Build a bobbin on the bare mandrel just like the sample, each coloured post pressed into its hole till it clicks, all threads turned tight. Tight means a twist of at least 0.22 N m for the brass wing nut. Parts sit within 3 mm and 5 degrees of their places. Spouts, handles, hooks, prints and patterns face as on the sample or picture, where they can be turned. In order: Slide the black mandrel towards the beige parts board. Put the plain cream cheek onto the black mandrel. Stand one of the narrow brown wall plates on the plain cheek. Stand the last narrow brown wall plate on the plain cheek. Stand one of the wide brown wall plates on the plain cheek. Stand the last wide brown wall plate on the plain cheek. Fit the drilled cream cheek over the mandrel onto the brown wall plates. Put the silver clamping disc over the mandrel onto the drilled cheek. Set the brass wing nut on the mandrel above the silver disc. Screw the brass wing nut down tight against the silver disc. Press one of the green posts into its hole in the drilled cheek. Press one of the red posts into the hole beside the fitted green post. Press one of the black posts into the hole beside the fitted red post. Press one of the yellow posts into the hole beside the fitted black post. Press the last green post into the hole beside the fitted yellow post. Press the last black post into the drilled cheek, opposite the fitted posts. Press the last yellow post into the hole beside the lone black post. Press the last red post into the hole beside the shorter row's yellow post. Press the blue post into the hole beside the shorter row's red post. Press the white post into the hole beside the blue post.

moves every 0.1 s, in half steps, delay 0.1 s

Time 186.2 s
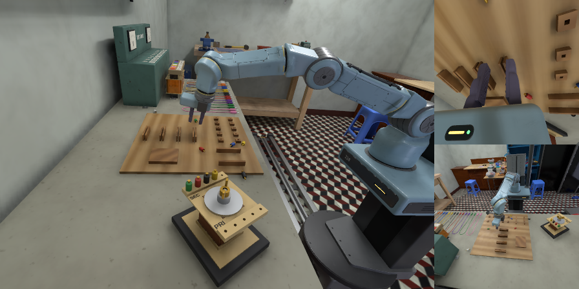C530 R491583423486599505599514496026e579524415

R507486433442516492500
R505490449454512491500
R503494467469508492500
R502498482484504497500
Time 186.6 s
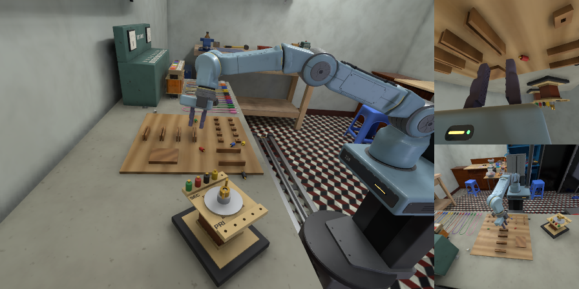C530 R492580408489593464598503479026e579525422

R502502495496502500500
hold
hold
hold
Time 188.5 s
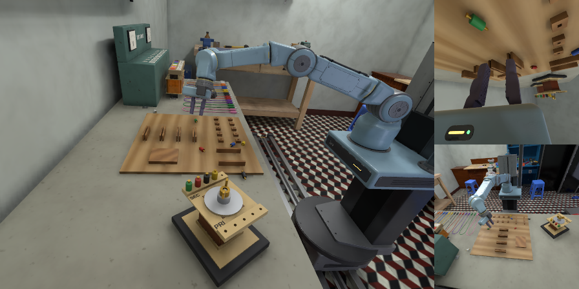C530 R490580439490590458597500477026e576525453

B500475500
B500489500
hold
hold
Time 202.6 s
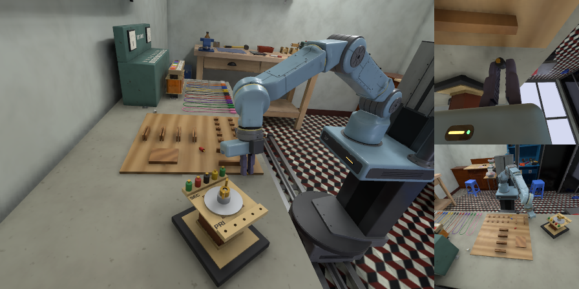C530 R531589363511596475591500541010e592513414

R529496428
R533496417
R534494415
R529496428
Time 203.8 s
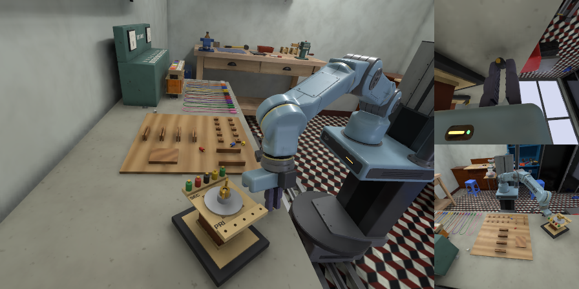C530 R542589335511596475591500541010e598524398

R500522500
R500518500
hold
hold
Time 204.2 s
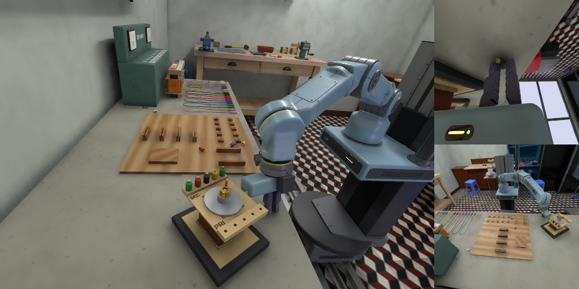C530 R542593335511596475591500541010e597525398

hold
R500500500500500500510
R500500500500500500506
hold
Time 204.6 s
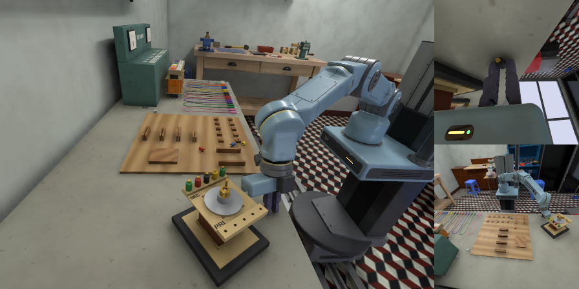C530 R542593335511596475591500541015e597525398

hold
hold
hold
hold
R500484500
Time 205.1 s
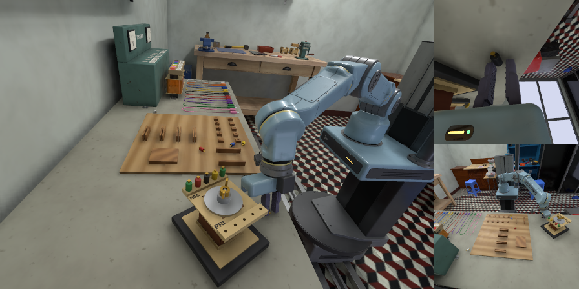C530 R542593335511596475591500541016e597525398

R501470502
R500466506492500496500e504474511
R499472509485500493503
R498480511479500491503
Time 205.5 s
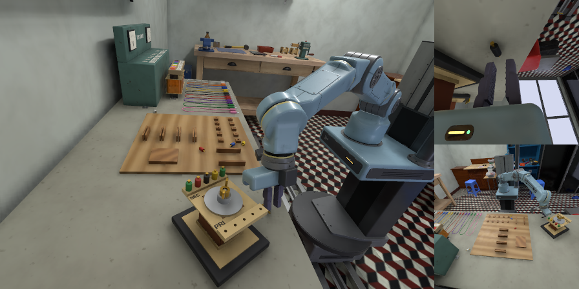C530 R542588335512596473591500541016e598521399

R497486510479500491500
R496502508487500494500
R499516503
R501516497
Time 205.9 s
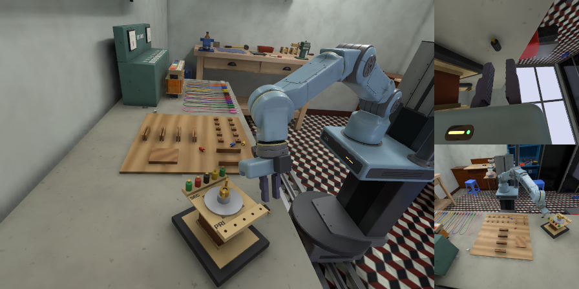C530 R541585338517590461591500541019e595518406

hold
hold
hold
R494510502494496496500
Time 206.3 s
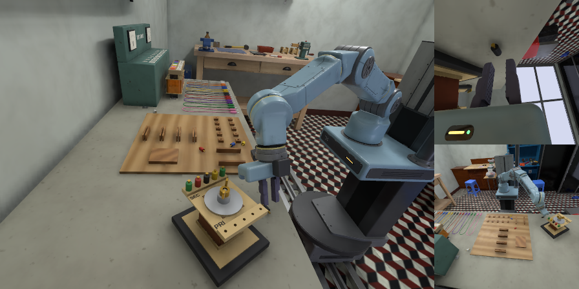C530 R542587337518590461591500541019e595519405

R491520503487492494500
R489524506490494495500
R496516501493496498500
R498516501
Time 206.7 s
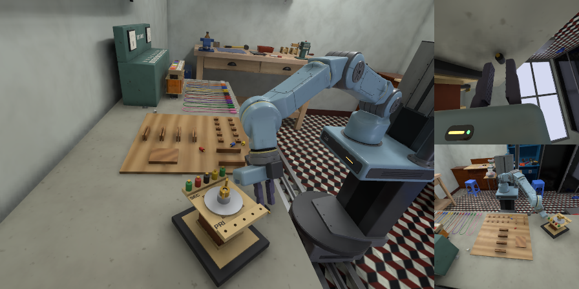C530 R540590338522587456589500545019e591523408

R498516501499500498500
R500508500
R500504500
R500502500500500500497
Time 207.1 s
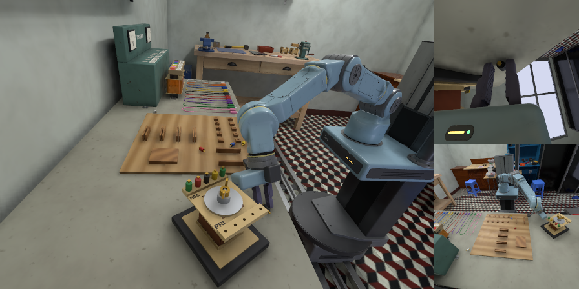C530 R540593338523586455589500546019e590525408

R500502500500500500481
hold
hold
hold
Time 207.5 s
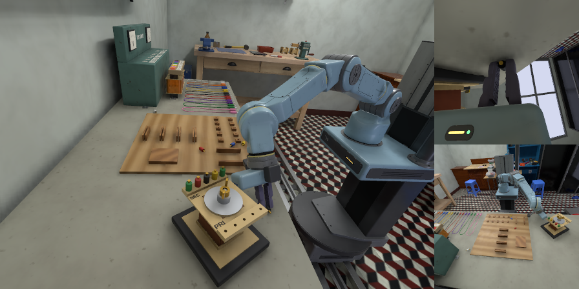C530 R540593338523586455589500546011e590525408

hold
hold
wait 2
R500484500501500502500
R496464500501496508500
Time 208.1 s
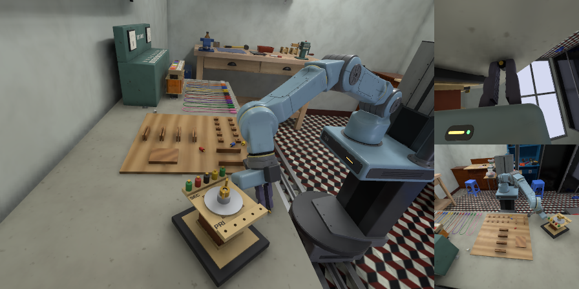C530 R540593338523586455589500546010e590525408

R480452499507488530500
R466452500512478551500
R457448499517470564500
R451446501521468569500
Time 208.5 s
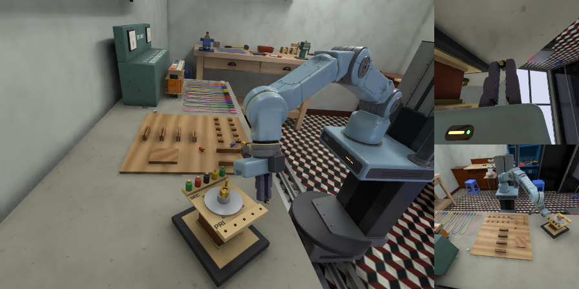C530 R536584338508592461583516554010e594518407

R451446499526468569500
R451444499530466568500
R451440499535466566500
R449440502540468566500
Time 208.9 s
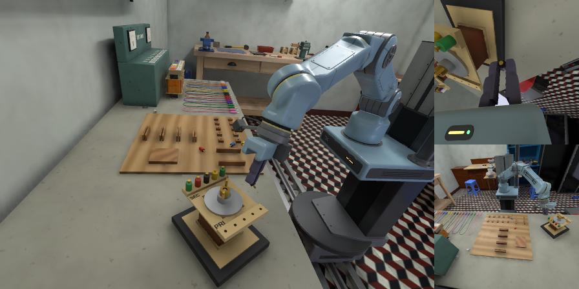C530 R525572338468591475551539577010e603509401

R451438499543472565500
R451438499548474561500
R457442499548478555500
R461448499544484550500
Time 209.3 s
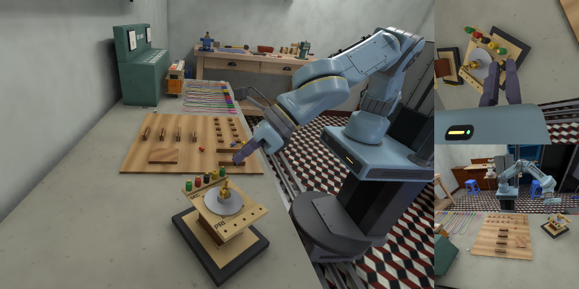C530 R514559338432573491515526596010e612508393

R471460498533488537500
R482474498524492525500
R490486502511496513500
hold
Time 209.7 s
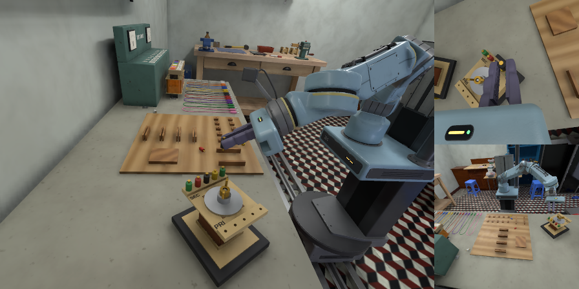C530 R508550338414552500501502600010e616512387

hold
hold
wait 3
R501502502
hold
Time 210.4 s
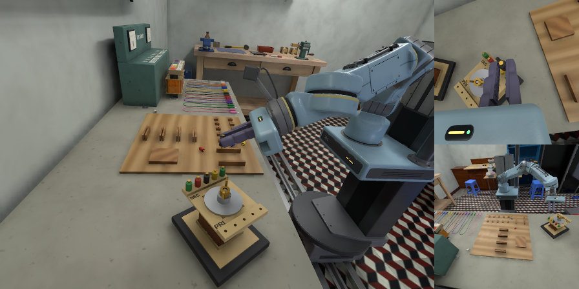C530 R508549338414550500500501600010e616512386

hold
hold
B500504500
B500515500
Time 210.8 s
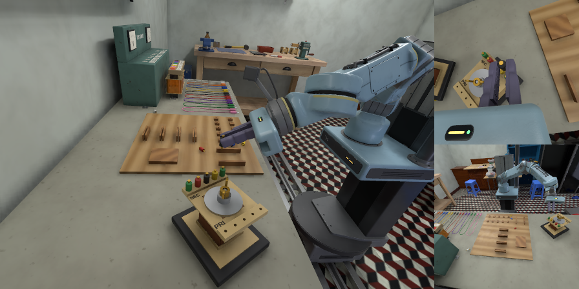C530 R508550338414550500500501600010e617512386

B500530500
B500543500
B500551500
B500553500
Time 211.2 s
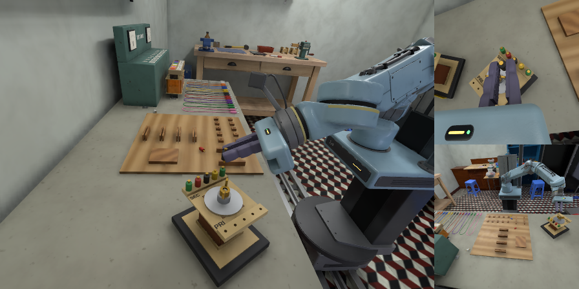C530 R509550324414550500500501600010e617512375

B500548499
B500539499
B500527500
B500511500
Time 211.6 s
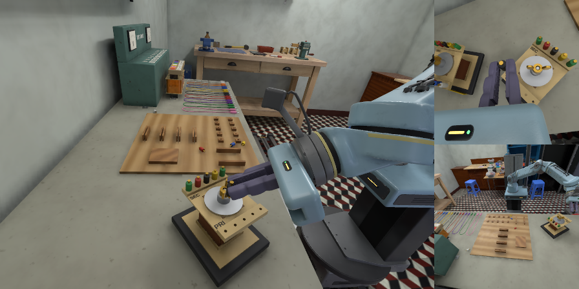C530 R510550304414550500501501600010e619512354

hold
hold
hold
hold
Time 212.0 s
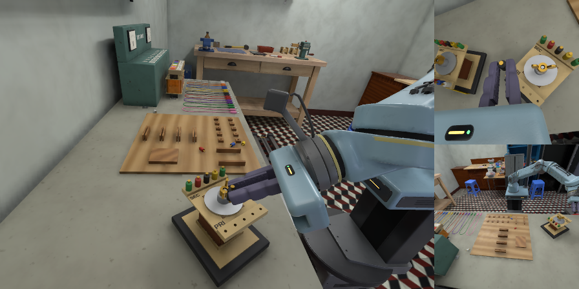C530 R510550303414550500501501600010e619512351

hold
R502524499
R502548499
R502554499
R502544499
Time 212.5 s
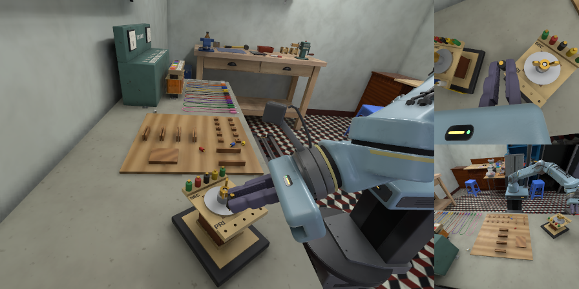C530 R510555303414550500501501600010e619514350

R502526499
hold
hold
hold
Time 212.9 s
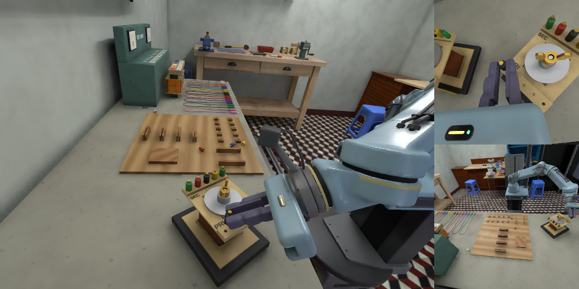C530 R510561303414550500500501600010e620516348

hold
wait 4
R500510500
R498520501502500499500
R497522499
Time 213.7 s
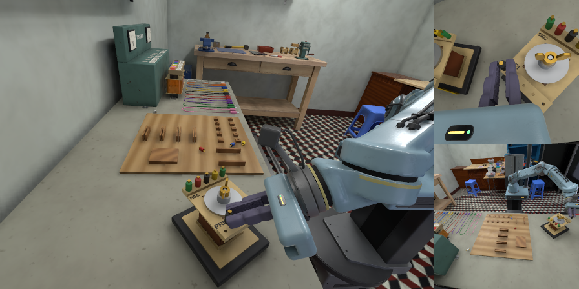C530 R510562303414550500501501600010e620517348

R499514498
R500508500
hold
hold
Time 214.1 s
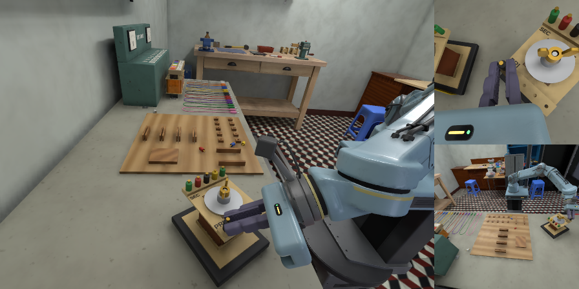C530 R510565303414551500500500600010e619519347

hold
R500502500
R500506500
R500510500
R502512499
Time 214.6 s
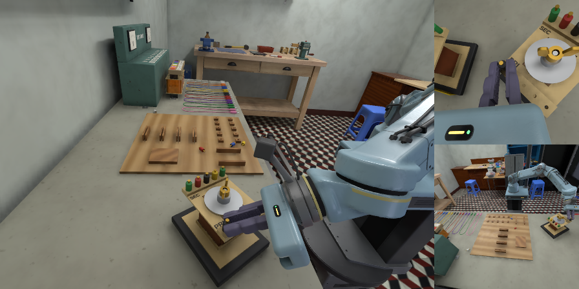C530 R510566303414551500500500600010e619519347

R502512499
R500518500
R500522500
R500528500
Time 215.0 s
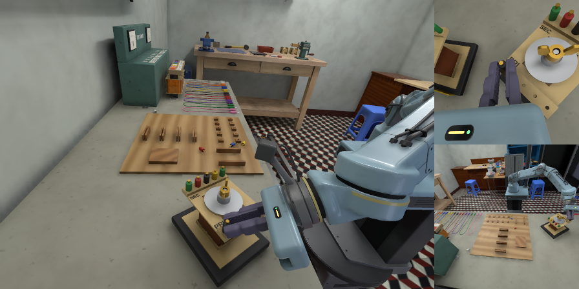C530 R510566303413549500500501600010e620520346

R500532500
R500536500
R500538500502500495510
R497504499500500500506
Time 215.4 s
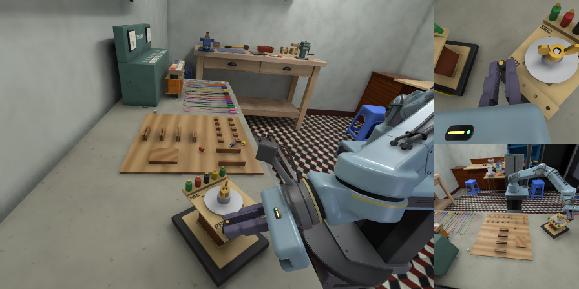C530 R510567303412548500500501600010e620520346

hold
hold
hold
hold
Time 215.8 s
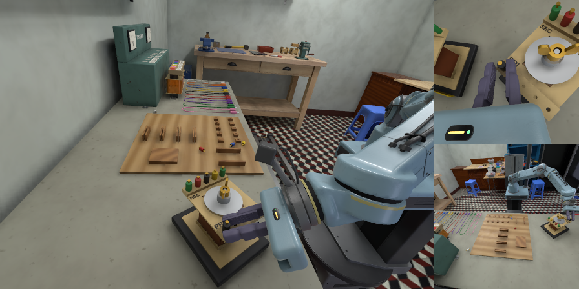C530 R510567303412548500501501600017e620520346

hold
R500478500499500498500
R501460508496502495500
R507456531485508488500
R513472559475516477500
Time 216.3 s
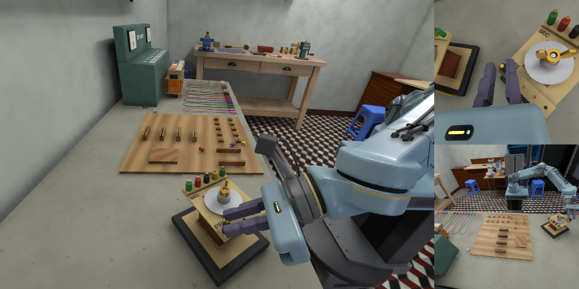C530 R510563304413550500501502600017e620517348

R520482589469524469500
R526488610465530464509
R529494619465532464500
R530496621470532466500
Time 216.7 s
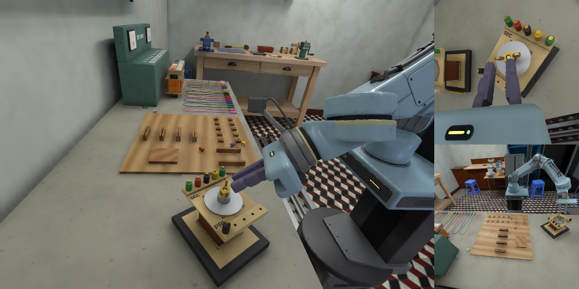C530 R514558322426567500521522595020e619499361

R531498623473532467500
R529498624476532469500
R528502622480532469500e496454581
R530506621482532468500e496464574
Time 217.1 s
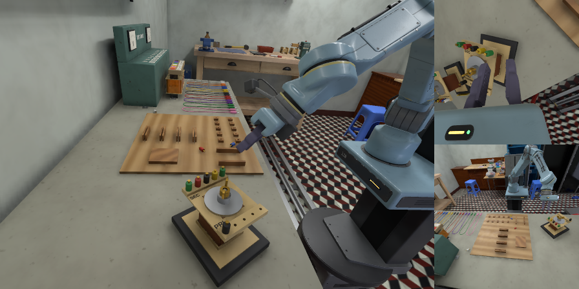C530 R521557348444583500549533581026e618484381

R531512623483534470500
R528516622484536470500
R529524619486538469500
R529534619488540468500
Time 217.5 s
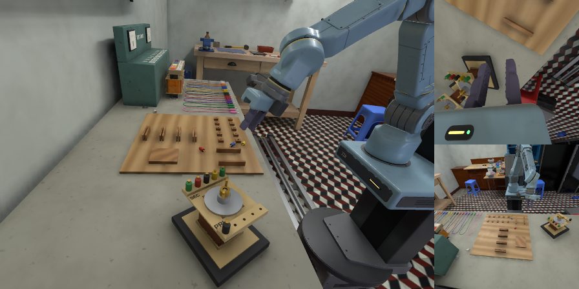C530 R528559375464593500574528561026e616477396

R530550608490540467500
R526566599492540467500
R521578580495536470500
R517582562499532475500e454540509
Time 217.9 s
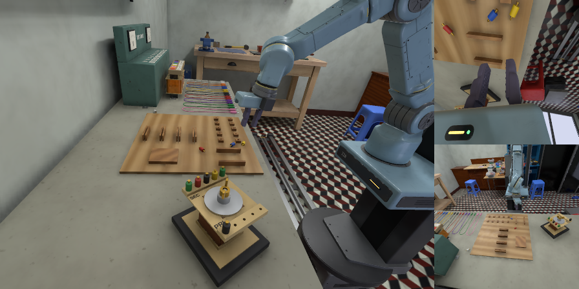C530 R534570399488599499594512533026e610479408

R511566534501520485500
R505544513500508494500
R502524506
hold
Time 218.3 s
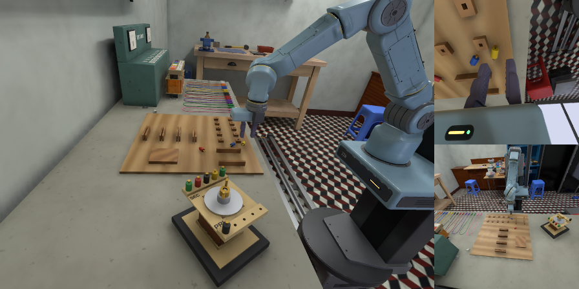C530 R537584408501600499599499517026e602486409

hold
hold
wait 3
R499500498
hold
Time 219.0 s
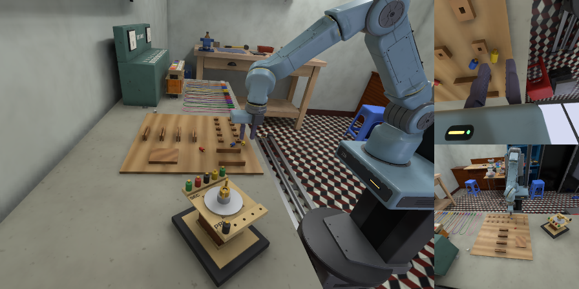C530 R537585408501600500599499517026e602486409

hold
hold
R494510502500502500500
R490522502
R490524502
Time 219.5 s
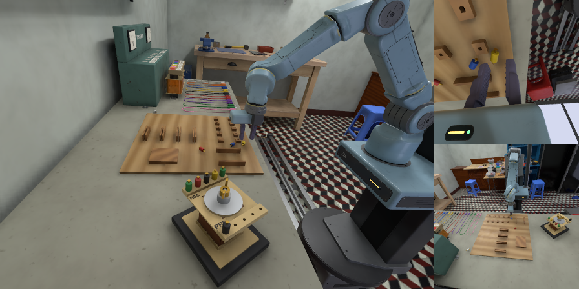C530 R536586408501600500599499517026e601487409

R494518500501500502500
R498516501
R500516500
hold
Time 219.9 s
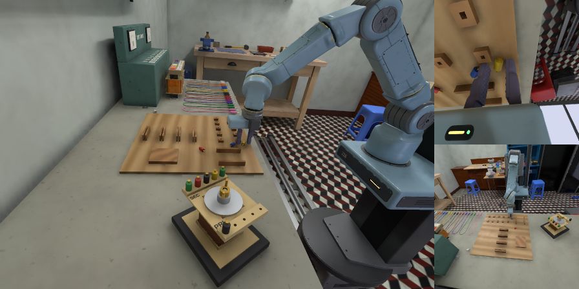C530 R535591408500600500599500516026e599490409

R500502500
R500500500500500500474
hold
hold
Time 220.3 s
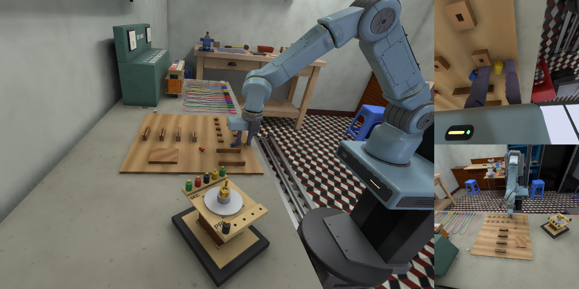C530 R535592408500600500599500516025e598490409

hold
hold
hold
hold
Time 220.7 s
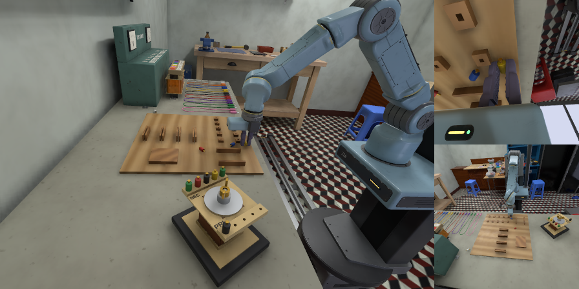C530 R535592408500600500599500516011e598490409

hold
R499478498
R500454494505496502500
R496428478517486505500
